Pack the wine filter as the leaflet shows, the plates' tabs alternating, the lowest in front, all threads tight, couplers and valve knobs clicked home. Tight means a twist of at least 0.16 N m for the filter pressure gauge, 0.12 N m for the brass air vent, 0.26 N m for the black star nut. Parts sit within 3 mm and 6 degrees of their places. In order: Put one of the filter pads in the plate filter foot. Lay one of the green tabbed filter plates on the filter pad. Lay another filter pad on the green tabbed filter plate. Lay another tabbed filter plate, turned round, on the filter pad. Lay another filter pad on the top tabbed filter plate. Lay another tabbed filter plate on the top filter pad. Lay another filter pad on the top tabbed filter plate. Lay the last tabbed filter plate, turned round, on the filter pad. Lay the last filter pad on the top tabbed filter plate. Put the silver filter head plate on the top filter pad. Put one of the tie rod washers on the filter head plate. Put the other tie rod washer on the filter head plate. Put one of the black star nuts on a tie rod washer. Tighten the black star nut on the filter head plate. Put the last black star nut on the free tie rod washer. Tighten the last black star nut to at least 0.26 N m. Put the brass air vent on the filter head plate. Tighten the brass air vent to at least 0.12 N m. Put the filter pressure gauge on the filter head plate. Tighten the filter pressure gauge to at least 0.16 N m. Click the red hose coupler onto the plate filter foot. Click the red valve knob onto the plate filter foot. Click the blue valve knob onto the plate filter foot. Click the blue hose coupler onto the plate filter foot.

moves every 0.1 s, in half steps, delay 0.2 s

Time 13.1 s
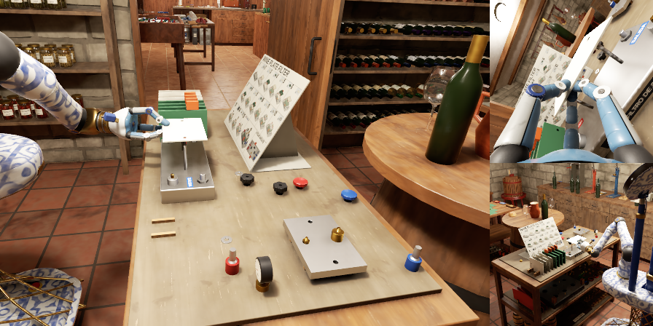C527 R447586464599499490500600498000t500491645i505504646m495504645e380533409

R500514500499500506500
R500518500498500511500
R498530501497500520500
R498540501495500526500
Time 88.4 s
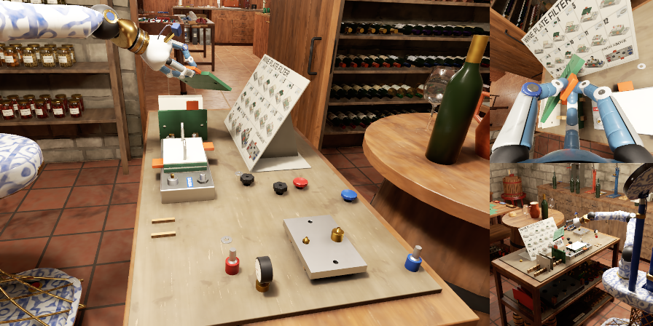C527 R462553482573548549479584450003t500486645i503506645m493506643e361522396

R460548415527544475500
R458552409529548471500
R451564410531550467500
R451570417529548469500
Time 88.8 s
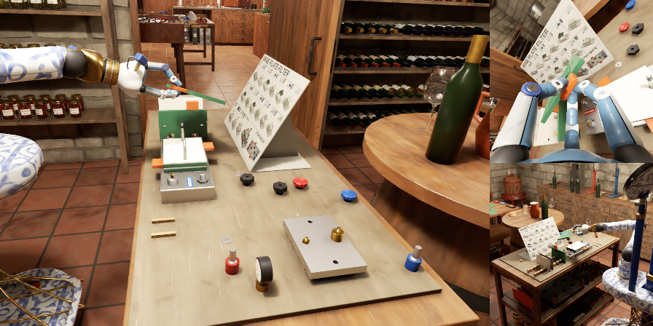C527 R454562465590529533481594472003t500486646i503506645m493506643e351539379

R457568435527544470500
R472560459522532479500e486614511
R486550481513520488500e500546510
R498532494506510495500e509508506
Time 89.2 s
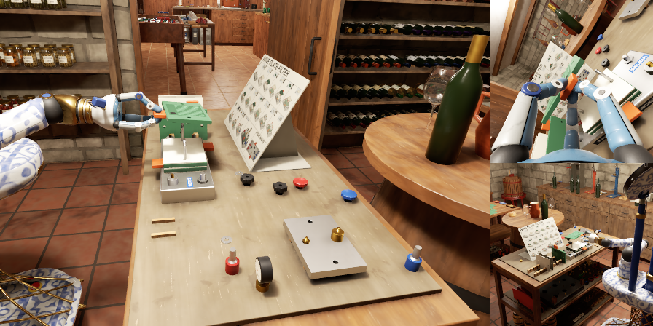C527 R444575449600504507496600495003t500486646i503506645m494506643e344578372

R502514499
hold
hold
hold
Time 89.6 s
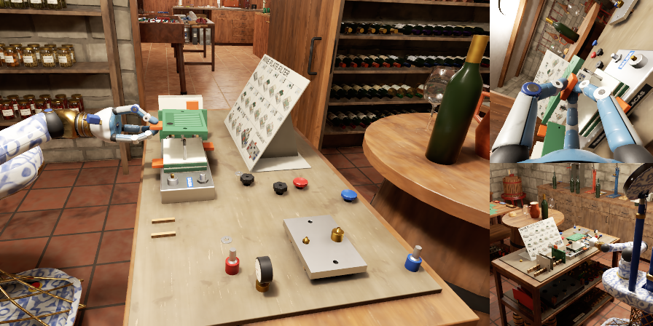C527 R443580447600500502500600500003t500486646i503506645m494506643e344584373

R500500500
R500506500500502497500
R499522498498502491500e498510501
R499536498499500488500e496508501
R497532500498500491500
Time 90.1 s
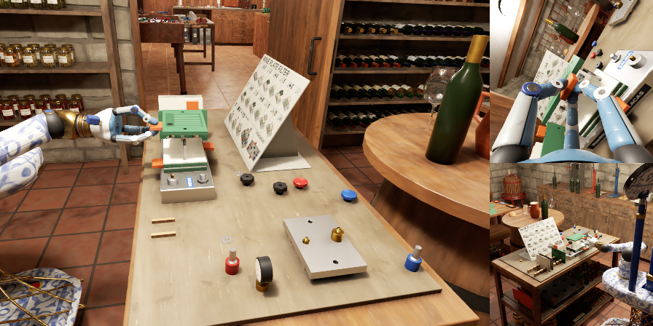C527 R443581447600499501501600500003t500486646i503506645m494506643e344584373

R498524501
R500516500
R500516500e500502500
R500520500501500502500e507488500
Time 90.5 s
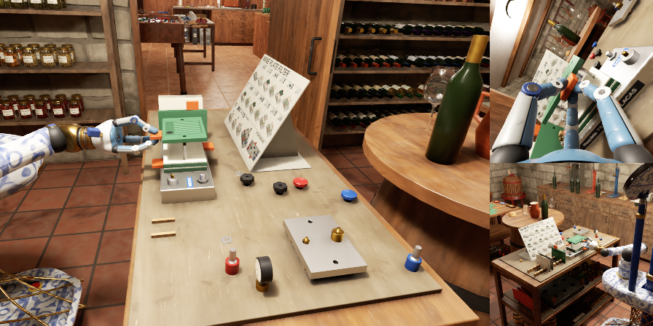C527 R443587447600494501506600499003t500486646i503506645m494506643e344587374

R501530502500500503500e512480499
R500538500499500506500e508490501
R500544500499500506500
R500536500499500506500
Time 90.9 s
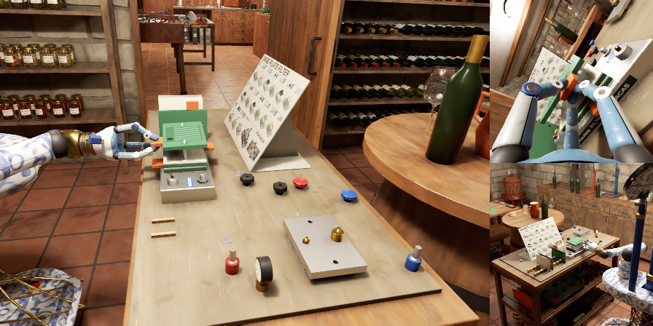C527 R443592447600496501504600498003t500486646i503506645m493506643e345585374

R500520500
hold
R500502500
hold
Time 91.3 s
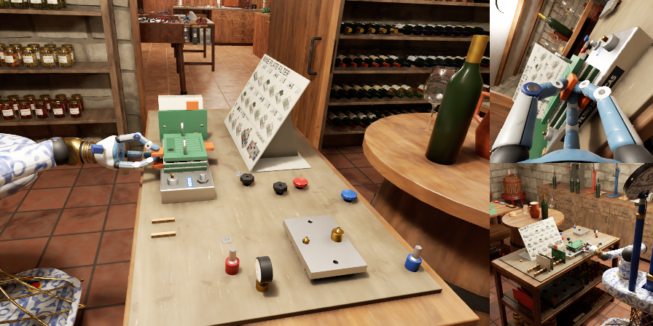C527 R443599447600499501501600498003t500486646i503506645m494506643e345586374

hold
Rt500522487i476483478m522485482
Rt500506498i493495496m506496497
Rt500499500i501500500m499500500
Rt500499500i501501500m499501500
Rt500499499i501501499m499501499
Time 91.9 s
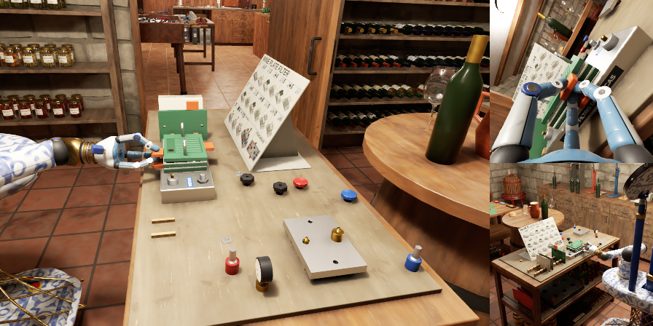C527 R443599447600499501501600498004t500486646i504506645m493506643e345587374

Rt500499499m499501500
hold
hold
R496500501
R483500500
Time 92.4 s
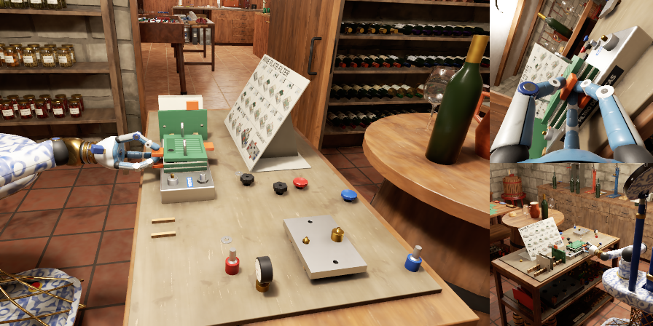C527 R443599447600499501501600498009t500482646i505507645m491508644e345587374

R470500500
R466496501499498498500t500501500
R472490506496494498500t500502500m501499500
R489470518491482494500t500503500m501499499
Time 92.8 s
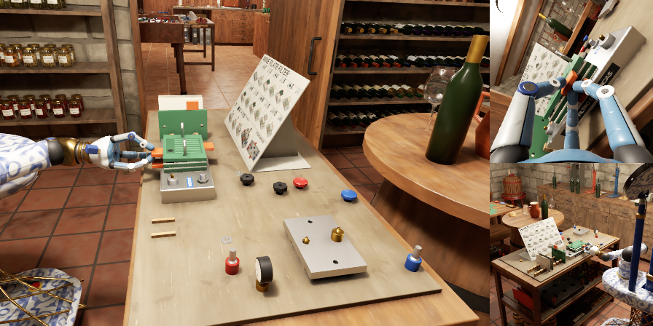C527 R439599447600499501501600498010t500483646i506508645m491508644e343587374

R502450533484468492500t500501500i504501500m499499500
R509432556474456489500t500500501i507501501m497500502
R511426579463448487500t500498501i508501501m496501502
R510428597453448487500m496501502
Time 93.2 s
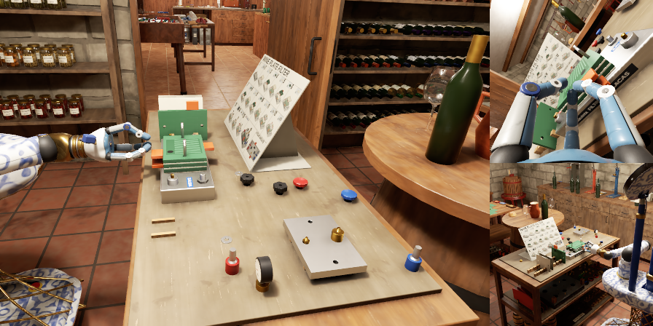C527 R437592452598495517506599490009t500485646i507508645m491507644e340580371

R505434608446454490500m497501501e554348532
R501444619442460496500e565320564
R500454624438466501500e560296602
R498464628436474508500e543284645
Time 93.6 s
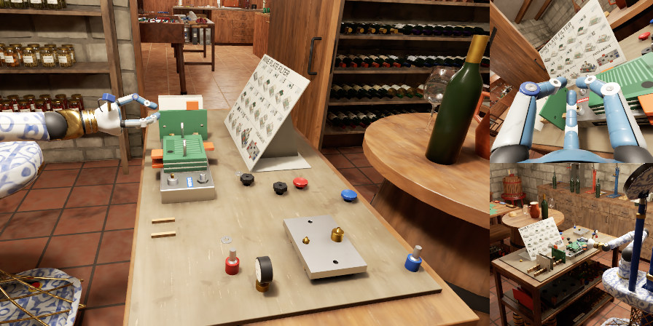C527 R438578473587500550522590462016t500483647i514509646m487508646e347554373

R493472632435480516500e513282689
R491482633432484523500e478298730
R489486620439488522500e449342734
R491486579460492517500e450410664
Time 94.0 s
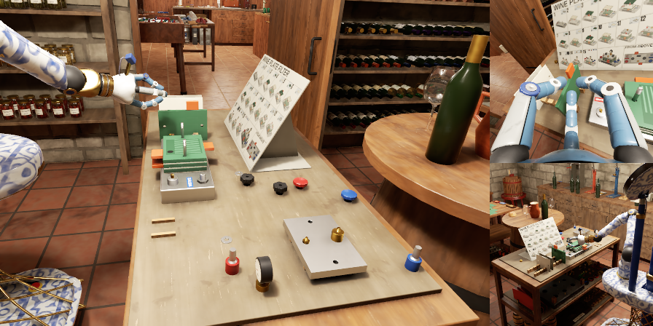C527 R437572500575532558526566430017t500483647i514509646m486508646e356511401

R494488539480498510500e464460589
R499498518488500507500
R499502518489498506500
R498502521490498507500
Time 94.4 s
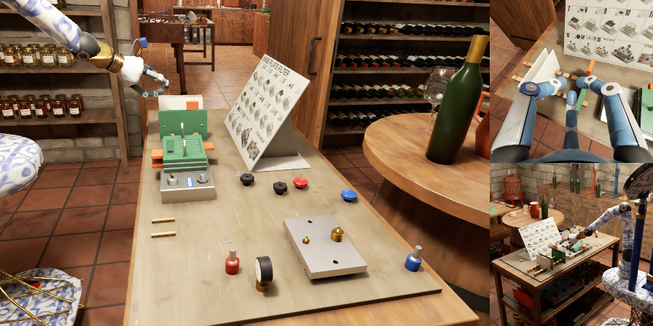C527 R435571515569552550524549416017t500483647i514509646m486508646e348490435

R499502518490500507500
R497502520489500506500
R497502520488498507500
R497506517488498507500
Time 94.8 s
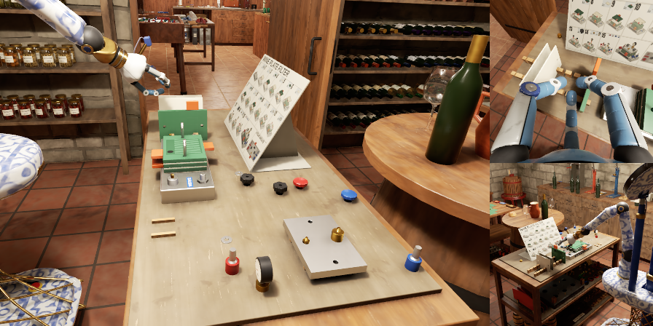C527 R435572519566559547523544413017t500483647i514509646m486508646e345487445

R498500521489500506500
R498500521491500504500
R497500520491498504500
R498500521488498507500
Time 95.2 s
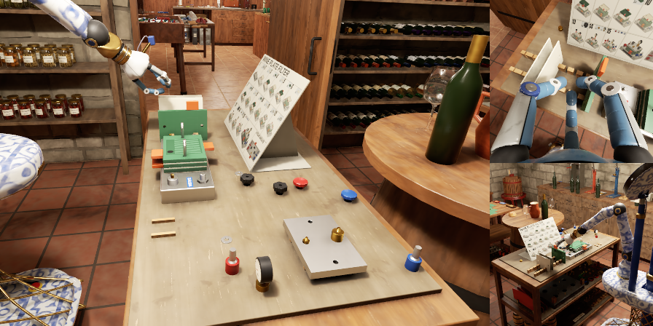C527 R434572524563565543522538410017t500483647i514509646m486508646e340486458

R496500535483498510500
R494500546480498513500
R497504547476500515500
R497504547476500515500
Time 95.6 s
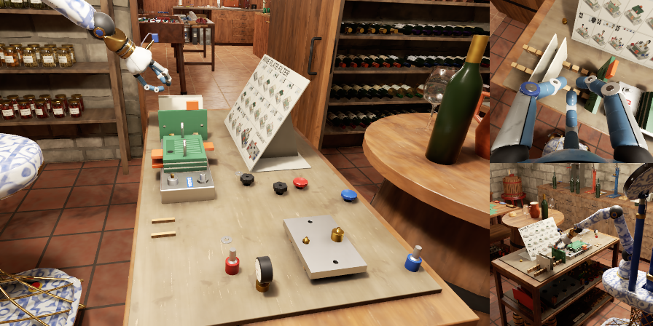C527 R433572530557573538522531408017t500483647i514509646m486508646e335487471

R495506554475498516500
R492510570469496523500
R491518589463496530500
R492522583469496528500
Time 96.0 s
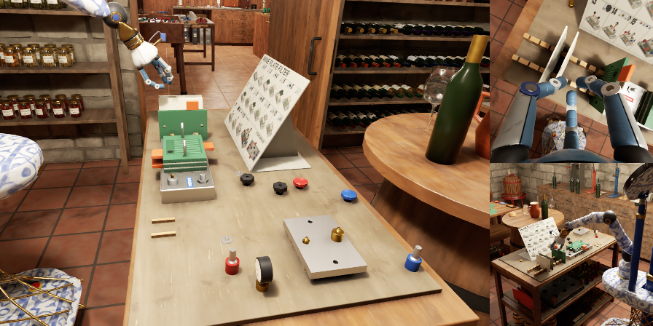C527 R432573540547585525520517404017t500483647i514509646m486508646e334492487

R494522559478496521500
R500522530491498512500
R507530512
R507522502500500500500
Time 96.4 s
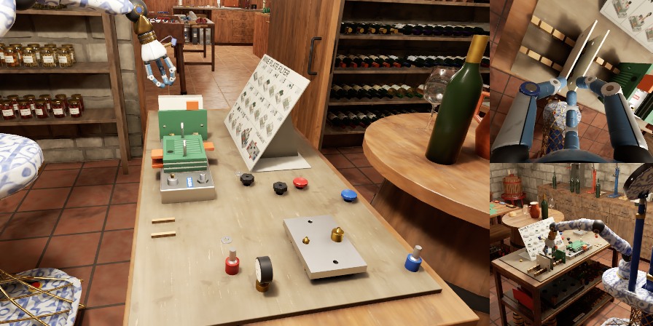C527 R430578554531595507521500402017t500483647i514509646m486508646e343508504

hold
hold
R500498500
hold
R503506498503498500500t500496500i504502500m496502500
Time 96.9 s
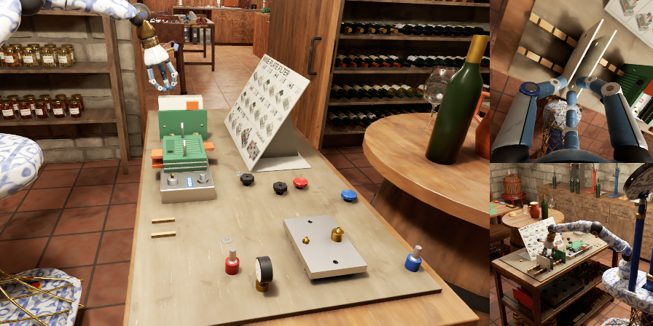C527 R431581555531595506521500402017t500483647i514509646m486508646e345511507

R509520496507498502500
R515530494508498504500
R513532498507498502500
R510530500
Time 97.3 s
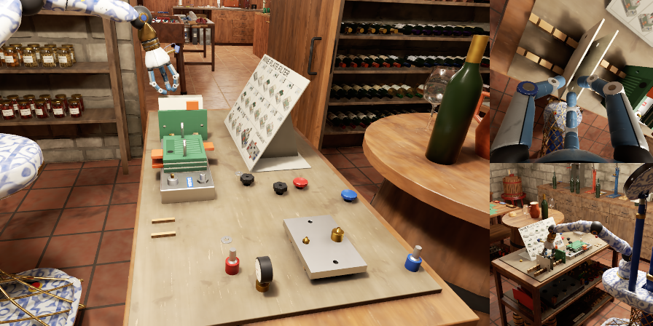C527 R432584555530595509522503402024t500480647i517510646m483510646e346511506

R507528502
R507522502
hold
hold
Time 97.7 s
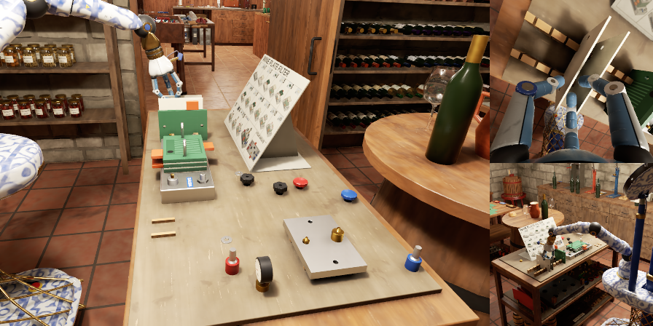C527 R434591555529595511523505403026t500479647i518511646m482510646e349513506

hold
R500500500
Rt500505500i496498500m504498500
hold
Rt500505500
Rt500505500i496498500m504498500
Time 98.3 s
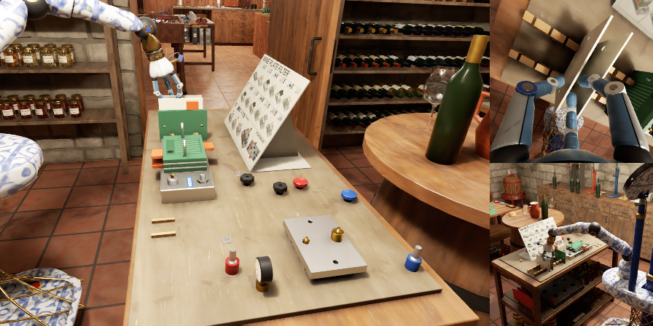C527 R435591555529595512523505403024t500480647i518510646m482510646e349514506

Rt500505500i496498500m504498500
Rt500505500i496498500m504498500
Rt500505500i496497500m504497500
Rt500505500i496497500m504497500
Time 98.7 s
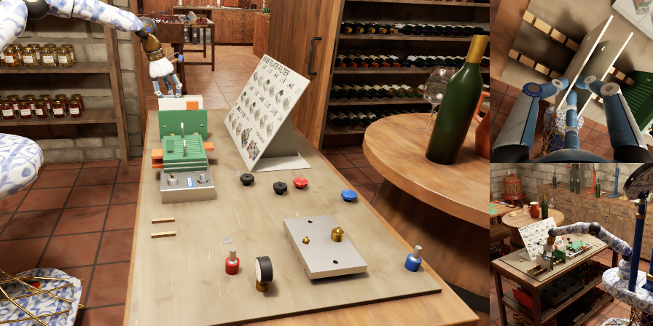C527 R435591555529595512523505403013t500487647i513508646m487508646e349514506

Rt500500499i496497500m504497500
Rt500499499i495497500m499500500
Ri495496499
Rt500506497i494496496m506496496
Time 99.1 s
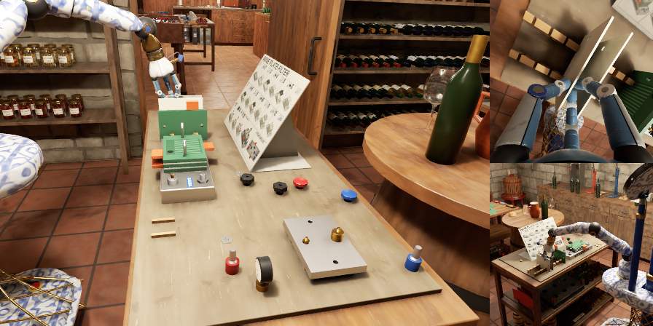C527 R435591555529595512523505403006t500489648i510506647m491506647e349514506

Rt500519489i479487483m523486484
Rt500530480i468480468m535480469
Rt500533475i465478461m537478462
Re514492485
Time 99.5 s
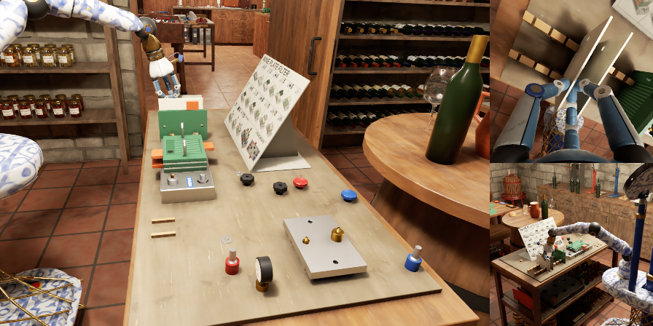C527 R435591555529595512523505403001t500489646i505504646m493504645e349514506

Rm535479463e525486469
Rt500531476e530486463
Re531490465
Re531492465
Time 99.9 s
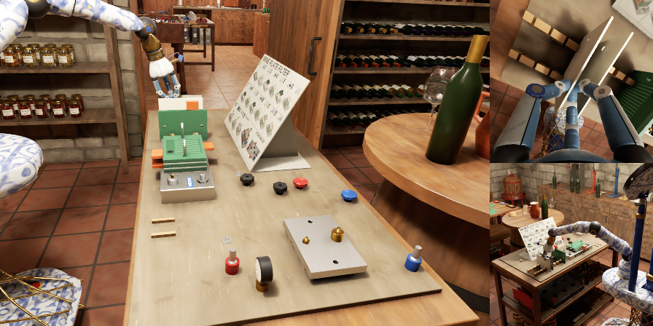C527 R435591555529595511522505403000t500491645i505504645m495504645e352512503

Re532494466
Re532496466
R499490498e525496469
R494470499e509490478
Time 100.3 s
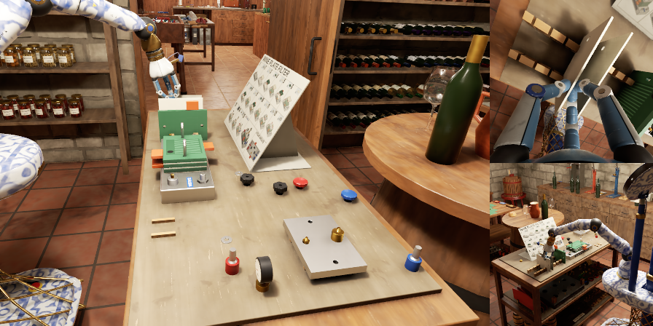C527 R435591555529595511523505403000t500491645i505504645m495504645e358511496

R492452499
R492446499503502500500
R493448498508506497500
R494450492519514489500
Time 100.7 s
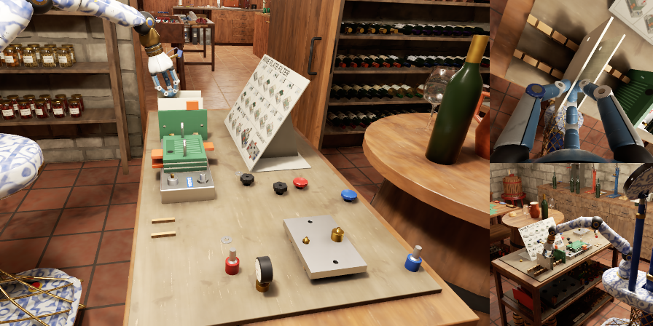C527 R434586555529595511523505403000t500491645i505504645m495504645e360508491

R494446482531522482500
R495434464546526478500
R500428443555526477500
R505432416561528478500t500531477
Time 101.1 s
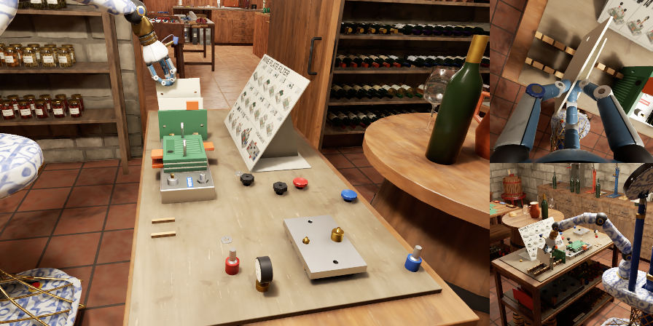C527 R433575554537590521514516402000t500491645i505504645m495504645e353500485

R508448407556526481500
R509470421542520486500
R509486441528516491500
R508494450522514493500
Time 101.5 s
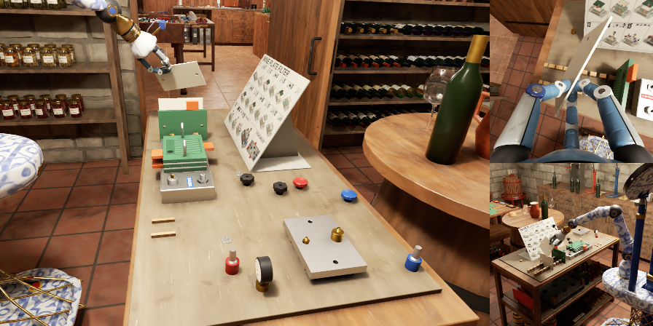C527 R434561539556569545502553415000t500491645i505504645m495504645e339487466

R508496450521514495500
R510494443522516493500
R512498432526522491500
R514502415530528490500e508506430
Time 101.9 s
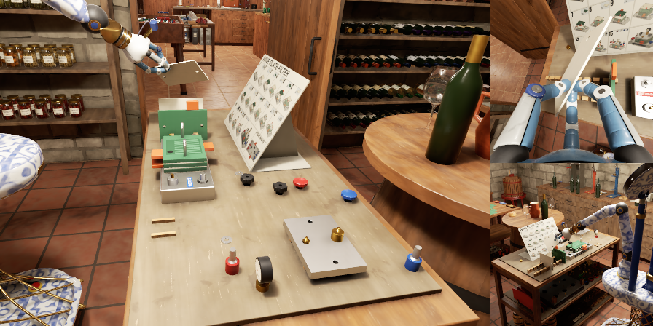C527 R436559528565557550496568427000t500491645i505504645m495504645e337485454

R514508405533532488500e510510436
R518520393537538483500e521516437
R520532379540546480500e541528438
R522542375539552479500e566542438
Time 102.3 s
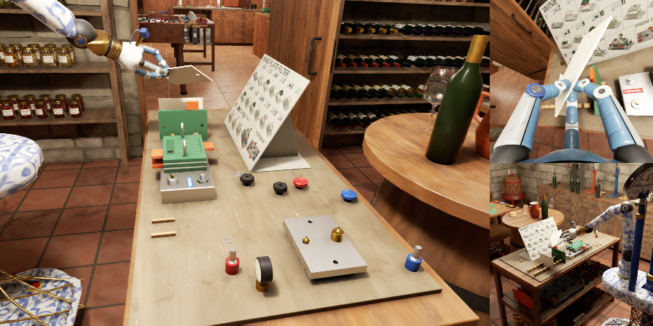C527 R439559511578542546489582443000t500491645i505504645m495504645e339485440

R523550376536554478500
R521560380535556477500
R521564390533554478500
R516564414529546479500
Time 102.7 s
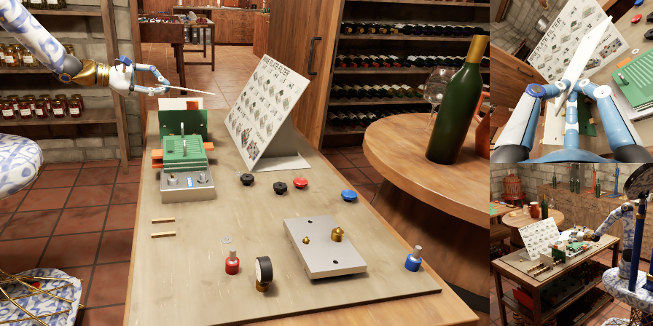C527 R444566485595519525488595473000t500491645i505504645m495504645e351494426

R510558440523536483500
R505550469514522489500
R503538490507510492500
R502522499502504496500
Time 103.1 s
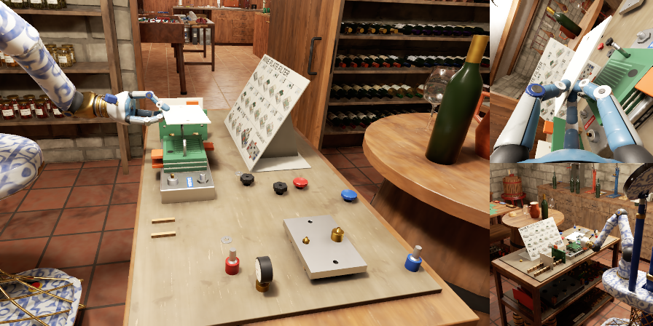C527 R447577465600503496497600497000t500491645i505504645m495504645e371513418

hold
hold
hold
R500514503498502501500
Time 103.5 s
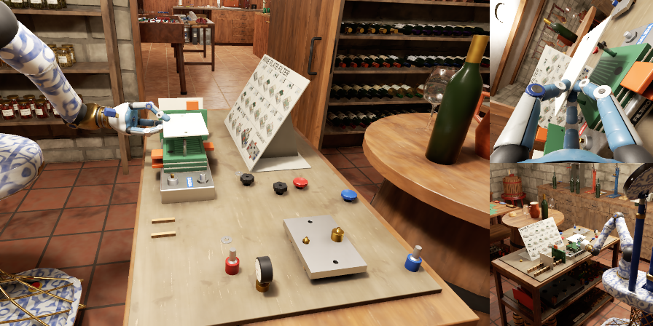C527 R447582464600500491500600500000t500491645i505504645m495504645e377520418

R497524502497506502500
R498524501
R500518500
R499514498
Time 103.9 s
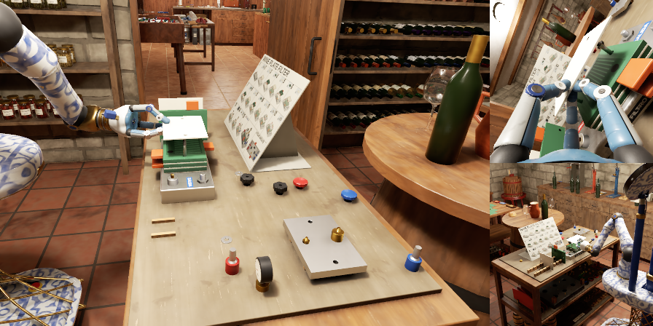C527 R447585464599500489499600499000t500491645i505504645m495504645e379522419

R500512500
R500508500499500506500
R500504500498500511500
R500500500497500520500
